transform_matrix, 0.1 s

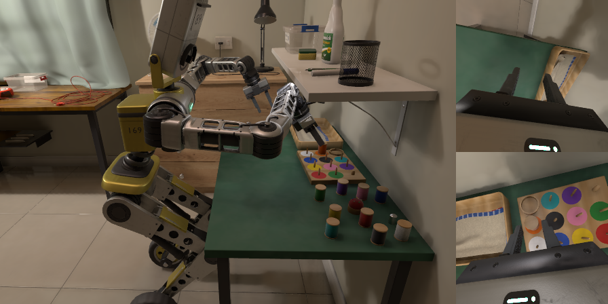R 566 -21 795, 58 -1 -82, -1 -100 0, 39. L 408 294 830, 42 -3 -91, 90 -6 42, 49. Base. Camera 246 -1012 1212, -1 91 -42, 100 0 -3
right matrix: 0.817 -0.014 0.577 0.566 -0.012 -1.000 -0.007 -0.021 0.577 -0.001 -0.817 0.795; gripper: 0.039
left matrix: 0.065 0.904 0.422 0.408 0.998 -0.060 -0.027 0.294 0.001 0.422 -0.906 0.830; gripper: 0.049
base: 0.000 0.000 0.000

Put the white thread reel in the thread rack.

right matrix: 0.817 -0.015 0.576 0.563 -0.013 -1.000 -0.008 -0.020 0.576 -0.001 -0.818 0.801
